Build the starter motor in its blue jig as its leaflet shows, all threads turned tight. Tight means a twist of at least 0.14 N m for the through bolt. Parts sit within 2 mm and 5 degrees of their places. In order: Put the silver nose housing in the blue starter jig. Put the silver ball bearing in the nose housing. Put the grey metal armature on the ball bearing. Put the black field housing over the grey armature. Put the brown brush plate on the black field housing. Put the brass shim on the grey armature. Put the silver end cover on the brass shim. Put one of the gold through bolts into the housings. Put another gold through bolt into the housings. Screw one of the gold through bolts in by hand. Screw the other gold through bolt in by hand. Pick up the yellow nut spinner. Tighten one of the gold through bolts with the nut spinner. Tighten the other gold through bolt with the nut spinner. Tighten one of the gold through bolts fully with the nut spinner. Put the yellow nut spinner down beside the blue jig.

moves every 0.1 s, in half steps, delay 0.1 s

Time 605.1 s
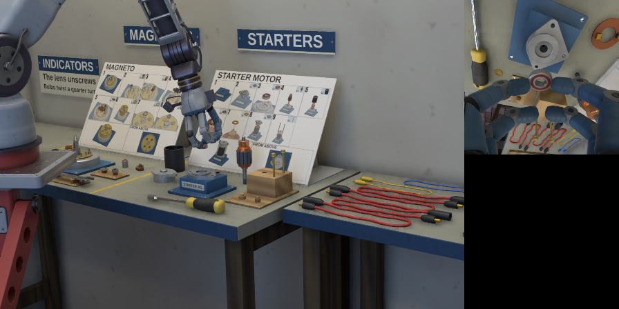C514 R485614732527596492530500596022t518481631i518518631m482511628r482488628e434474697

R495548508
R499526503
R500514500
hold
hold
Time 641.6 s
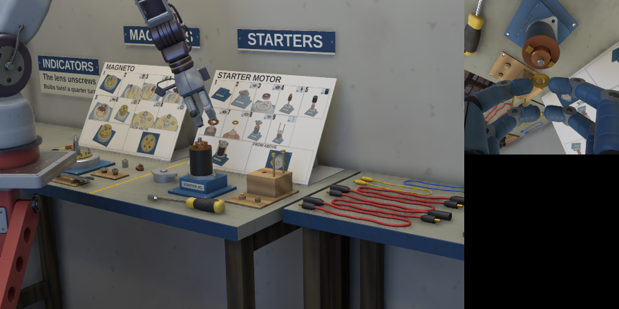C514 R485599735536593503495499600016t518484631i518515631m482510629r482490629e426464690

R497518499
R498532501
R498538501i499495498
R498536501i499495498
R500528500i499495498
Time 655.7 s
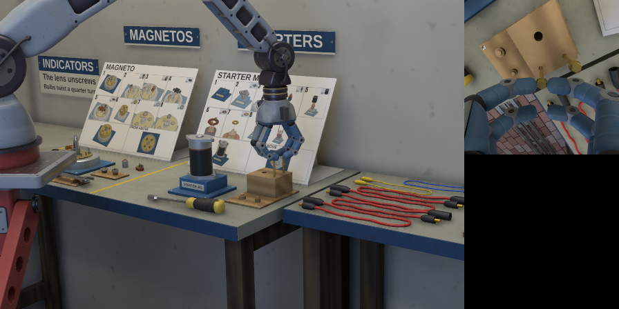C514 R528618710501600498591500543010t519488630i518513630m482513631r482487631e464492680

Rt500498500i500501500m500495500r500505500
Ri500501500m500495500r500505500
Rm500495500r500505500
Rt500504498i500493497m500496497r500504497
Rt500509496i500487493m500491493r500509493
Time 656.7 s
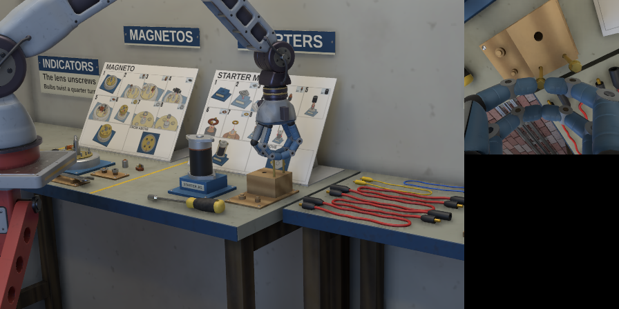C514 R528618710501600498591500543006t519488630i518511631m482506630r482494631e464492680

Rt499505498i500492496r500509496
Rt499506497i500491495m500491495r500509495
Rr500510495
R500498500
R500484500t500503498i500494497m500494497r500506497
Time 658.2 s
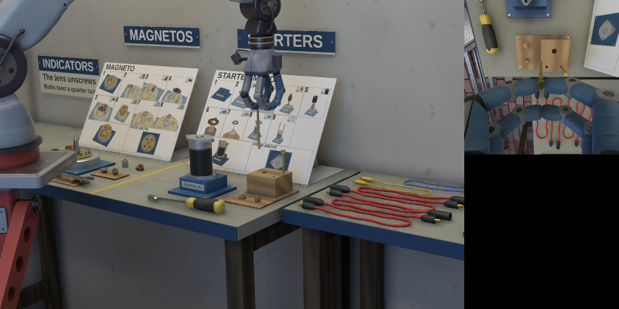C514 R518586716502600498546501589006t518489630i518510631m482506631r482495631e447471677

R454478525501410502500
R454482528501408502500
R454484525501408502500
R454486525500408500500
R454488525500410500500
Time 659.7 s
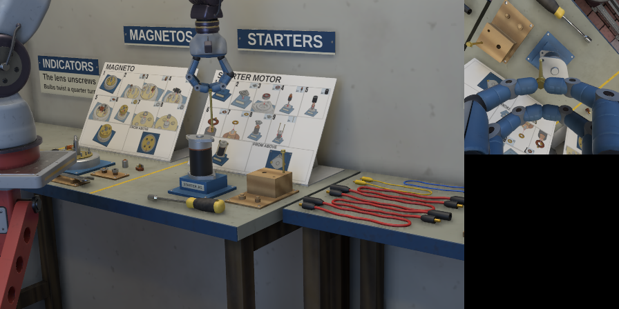C514 R487579733500600502401500489006t519489630i518510631m482506631r482495631e430461681

Ri499494497
Ri499494497
Ri499494497
Ri499494497
Ri499494497
R498504501i499494498
R497508502500498500500i499494498
R497512502i499494497
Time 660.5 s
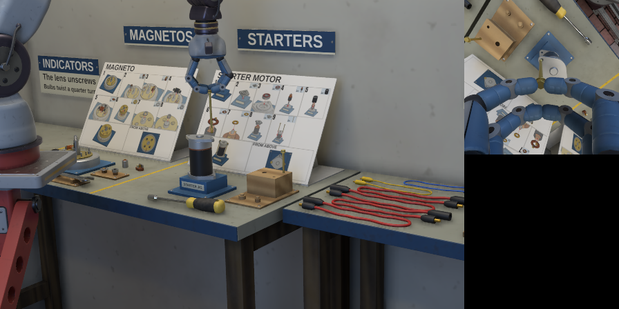C514 R486580733500600502401500488006t519489630i518510631m482506631r482495631e430461681

R498512501i499494496r500506496
R500510500i499493496m500492496r500507496
R500508500t500505497i499492496m500492495r500508495
R500506500t500506497i499492496m500491495r500509495
R500506500i499491495r500509494
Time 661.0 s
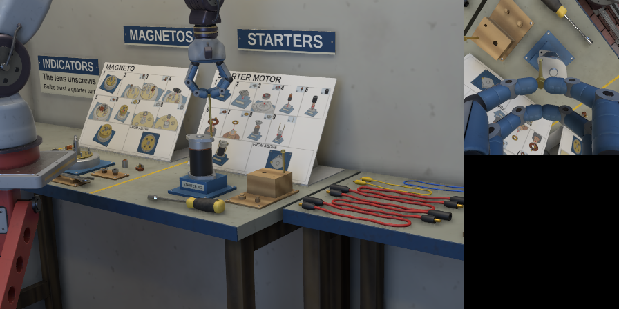C514 R486582734500600502401500487006t519489631i518510631m482506631r482495631e431462682

R500506500t499505497i499492496m500492495r500508495
R500506500t499504498i499494497m500494497r500506497
R500504500i499494497
Ri499494497
Ri499494496r500506496
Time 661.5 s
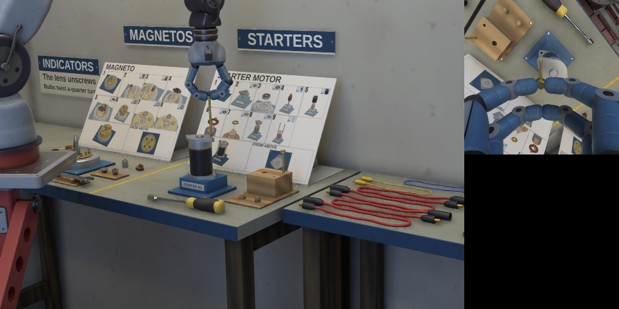C514 R486584734500600502401500487006t518489631i518510631m482506631r482495631e431462683

Rt501504497i498493496m500493496r500507496
Rt501505497i498493496m500492495r500508495
Ri498492496
R500502500t500504497i498494496m500493496r500507496
R500512500499500503500t499504498i498494497m500494497r500506497
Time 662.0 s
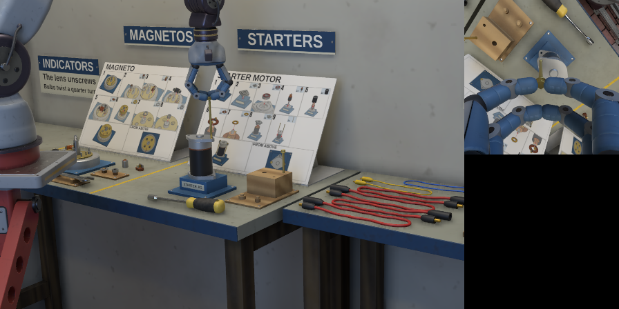C514 R486584734500600502401500487006t519489631i518510631m482506631r482495631e431462683

R503526501i498495497
R503548501i498494497
R500564500i498494497
R500574500i498494497m500493496r500507496
R499570498t501505497i498493496
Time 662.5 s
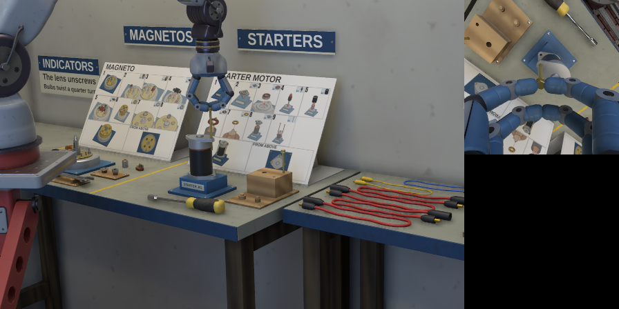C514 R486592734498600501401499487006t518489631i518511631m482506631r482494631e435467686

R499556498i498492496m500491495r500508495
R497538499t500506496i498491495r500509494
R498520501t500504497i498493496m500492495r500507495
Rt500503498i498494497m500494497r500506497
Ri498494497
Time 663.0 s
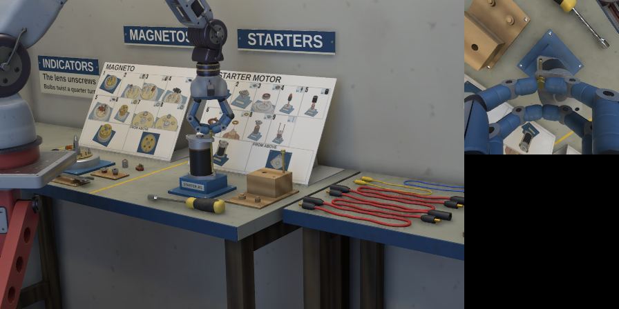C514 R486605734498600501401498487006t519489630i518511631m482506631r482494631e439473690

Ri498495497
Ri498495497r500506496
Ri498495497
Ri498495497
R502504499501502502500i498495498
R502508499i498495498
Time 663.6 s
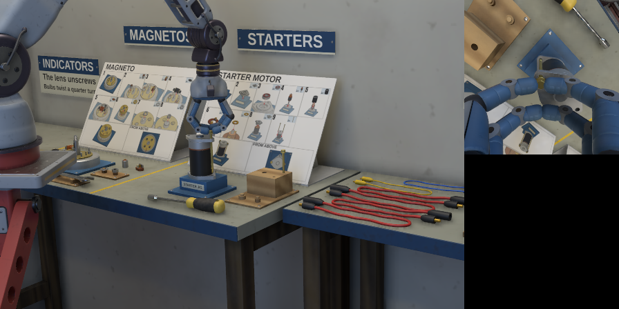C514 R486605734498600502401498488006t519489630i518511631m482506631r482494631e439473690

R502510499i498494498
R500508500503500501500t500504498i498494497m500493496r500507496
R500504500509500499500t500505497i498493496
R500500500516504499500i498492495m500492495r500508495
R502498499513516499500t500506496i498491495m500490494r500510494
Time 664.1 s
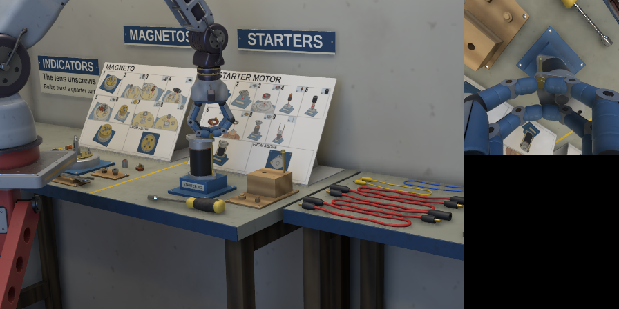C514 R486607734498600508401499489006t519489631i518510631m482506631r482494631e440473689

R506500498506534498500i498490495
R511500498502566499500t499504498i498494497m500493497r500507497
R514500496500594500500i498494497
R515502493500608500500i498494497
R513502491500608500500i498494497r500507496
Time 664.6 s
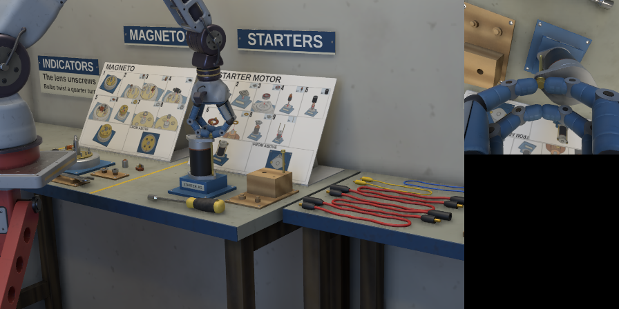C514 R489607733504599510408500540006t518489631i518511631m482506631r482494631e440472688

R511502488500608500500i498494497
R507502486498608501500i498494497
R505502485498608501500i498494497
R504502483500610500500i498494497
R498502482500614500500i498494497
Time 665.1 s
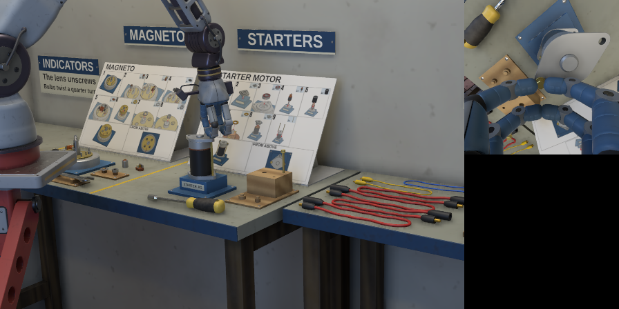C514 R492607730510600502479500598006t518489631i518510631m482506631r482494631e440472688

R495502482500616500500i498494497
R492502484500618500500i498494497
R489502486500618500500i498494497
R486500490498618501500i498494497
R483500492498618501500i497494497
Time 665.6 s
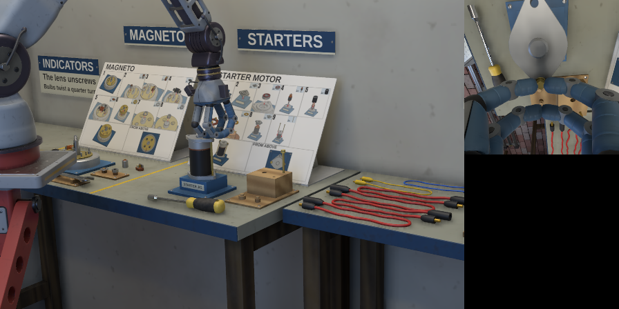C514 R490607725506600492580500560006t518489631i518511631m482506631r482494631e440473689

R482500495498620501500i497494497
R482500498500620500500i497494497
R482500502500618500500i497494497m500493496
R483500506500618500500t501505497i497493497
R483500511498618501500i497493496m500492495r500508495
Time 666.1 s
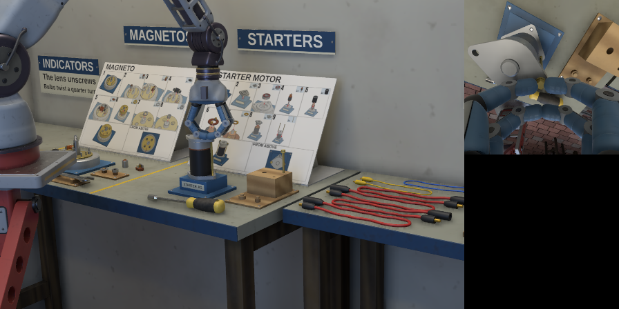C514 R485607724496599491592500461006t518489631i518511631m482506631r482494631e440473689

R485500514498618501500i497492496
R488500515500618500500i497492496
R492500517500620500500t500504497i497493497m500493496r500507496
R496500519500620500500i497494497
R500500519500618500500i497494497
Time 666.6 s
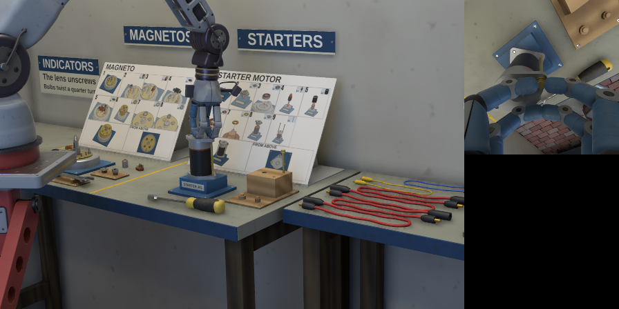C514 R482607728490599498512500401006t519489631i518511631m482506631r482494631e441473689

R504500517500618500500i497493497
R508500516501618502500i497493497
R509500513501602502500i497494497
R505500508500570500500i497494497
R505500504500538500500t500502499i498497499m500496498r500504498
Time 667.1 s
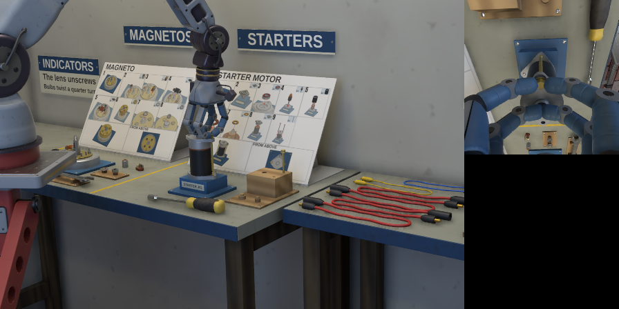C514 R483607732492599507430500429006t519489631i518511631m482506631r482494631e441473688

Rt500501500i500499500m500499500r500501500
Rt500499500i500501500m500501500r500499500
hold
Rt500499499i500501499m500501499r500499499
Rt500499500i500501500
Rt500495500i500505500m500504500r500496500
Rt500494500i500506500m500509500r500492500
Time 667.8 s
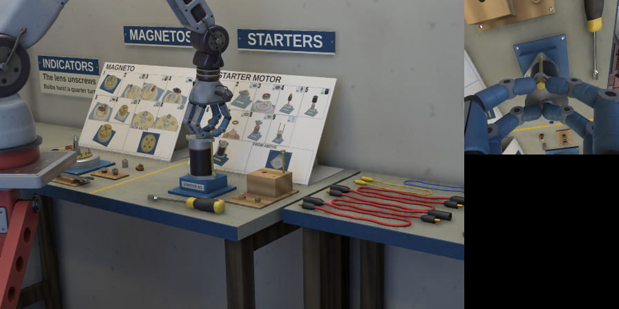C514 R484607732492599508425500434012t519486631i518513631m482508631r482492631e441473688

Rt500496500i500504500r500492500
Rt499500500i500501500
Rt499502500
hold
Rt500501500
hold
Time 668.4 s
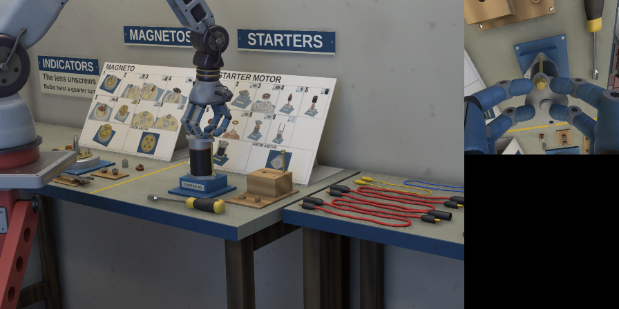C514 R484607732492599508425500433017t518484631i518517631m482516631r482484631e441473688

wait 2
R500498500t500499500i500501500m500501500r500498500
R500488500t500498500
R500478500500496500500
R509476499499482498500r500499499
R519482497499462498500m500501499
R530488495499438498500
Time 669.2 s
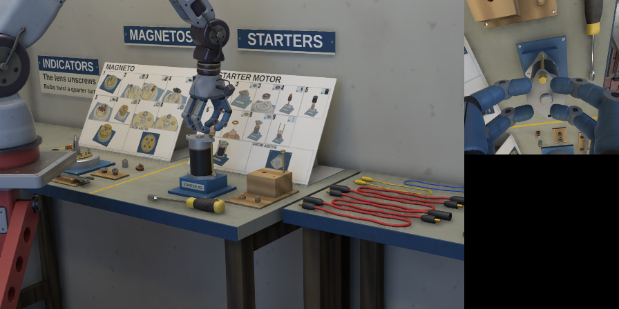C514 R485603732492599507435500424020t518482631i518518631m482517631r482482631e440471687

R538494492499420498500
R543498493499412498500
R545498492499408498500
R545500492501406497500
R543502493501406497500
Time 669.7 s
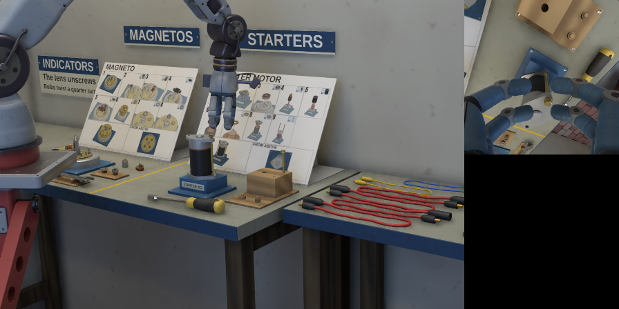C514 R496602730491600500506500400020t518482631i518518631m482518630r482482630e445476687

R542504492501406497500
R544504491501406497500
R544504491501406497500
R545506492501406497500
R543504493502406499500
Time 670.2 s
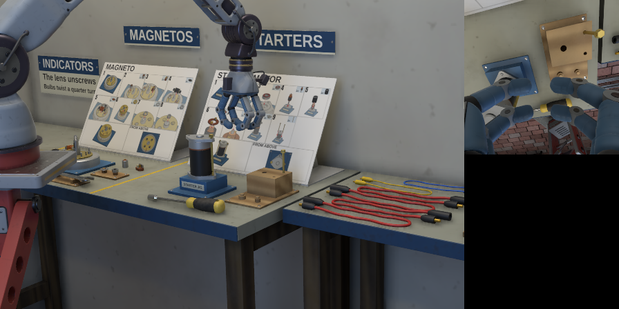C514 R507603728496600495578500437020t518482631i518518631m482518630r482482630e450481688

R545504492502406499500
R544506491502406499500
R544506491502406499500
R544508491503404501500
R543510493503404501500
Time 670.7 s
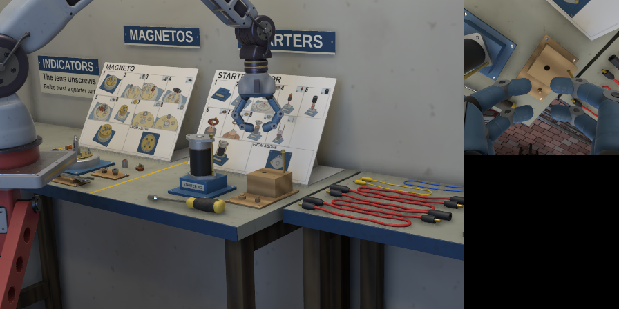C514 R518604726501600495600500507020t518482631i518518631m482518630r482482630e454484687

R544508491503406501500
R544508491503406501500
R544510491501406502500
R544512491500406500500
R541514493500412500500
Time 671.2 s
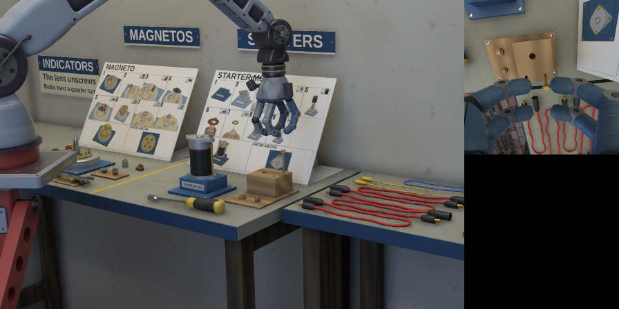C514 R530607723502600498555500584020t518482631i518518631m482518630r482482630e461492684

R536512493501424502500
R527512494501444502500
R517508496500464500500
R507506500500482500500
R503504501
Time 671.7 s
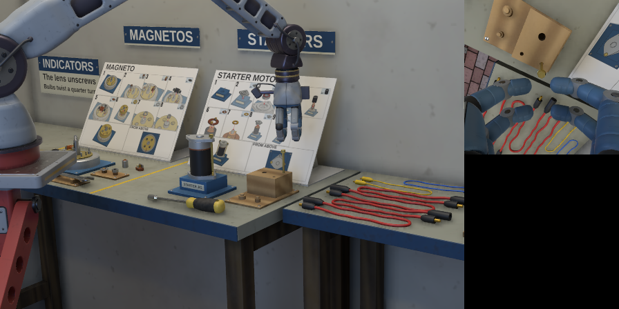C514 R536609722502600500513500599020t518482631i518518631m482518630r482482630e464497684

hold
hold
hold
R500506500500506500500
R500514500500510500500
R500528500500512500500
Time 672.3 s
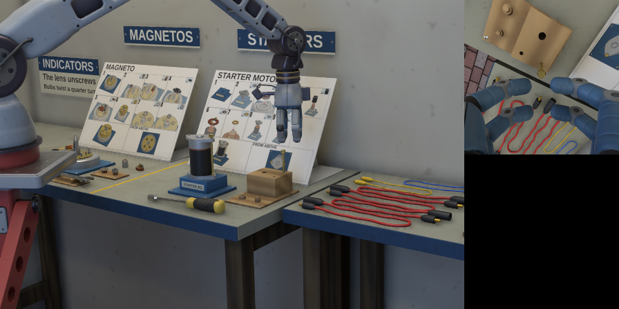C514 R536611722502600500517500599020t518482631i518518631m482518630r482482630e465498684

R500536500500510500500
R500534500
R500522500
R500510500
hold
